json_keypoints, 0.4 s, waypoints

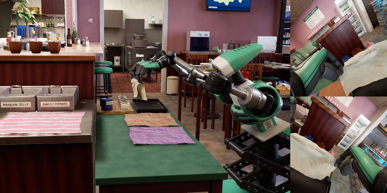R 733 -244 170, 42 8 -90, 91 -1 42, 0, tips 11 49 117, 20 40 121, 4 62 123, -12 47 122, -28 86 110. L 742 -42 180, 43 -5 -90, -90 -1 -43, 0, tips 16 -33 123, 21 -46 124, 3 -44 124, -13 -47 122, -28 -49 109. Base. Camera 989 1793 432, -15 -97 -18, -99 15 2
{"right": {"points": [682.4, -253.4, 278.2, 723.9, -243.9, 165.5, 742.0, -244.2, 174.0], "thumb": [11.1, 49.1, 117.2], "index": [20.1, 39.7, 121.3], "middle": [4.0, 61.7, 123.3], "ring": [-12.4, 46.6, 122.0], "little": [-27.9, 85.8, 109.7]}, "left": {"points": [690.1, -37.0, 288.4, 733.2, -42.6, 176.1, 751.2, -42.4, 184.8], "thumb": [15.8, -32.5, 122.9], "index": [20.6, -45.9, 124.1], "middle": [3.1, -44.0, 123.9], "ring": [-12.7, -46.8, 121.7], "little": [-27.6, -49.3, 109.1]}, "base": [0.0, 0.0, 0.000]}

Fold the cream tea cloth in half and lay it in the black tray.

{"right": {"points": [682.1, -251.4, 278.9, 723.6, -242.2, 166.3, 741.8, -242.4, 174.7], "thumb": [17.9, 61.8, 110.6], "index": [18.0, 27.9, 114.0], "middle": [4.3, 57.4, 121.5]}, "left": {"points": [689.8, -35.1, 288.7, 732.9, -40.9, 176.5, 750.9, -40.7, 185.2], "thumb": [18.7, -62.9, 108.9], "index": [18.5, -28.4, 115.5], "middle": [5.3, -37.8, 119.9], "ring": [-12.7, -47.4, 121.6], "little": [-27.7, -49.5, 109.1]}, "base": [0.0, -15.9, 0.000]}
